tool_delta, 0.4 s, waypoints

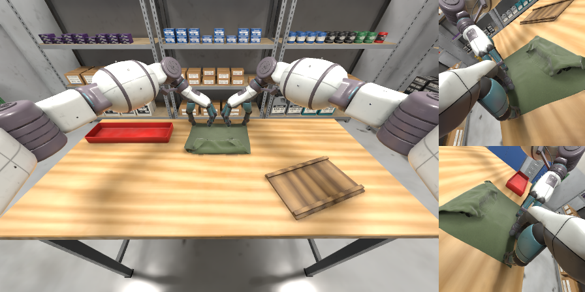R 82 409 622, 0 100 0, -100 0 0, 50, tips 21 22 153, 30 93 155, 6 91 154. L -84 409 624, 0 100 1, -100 0 0, 52, tips 21 -20 153, 30 -93 155, 6 -92 154. Base. Head 0 42. Camera 430, 0 67 74, 100 0 0

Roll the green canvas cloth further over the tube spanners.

R499506507499500500469t500512500i500488500m500490500 L500494507500500500476t500486500i500512500m500510500 B500500500
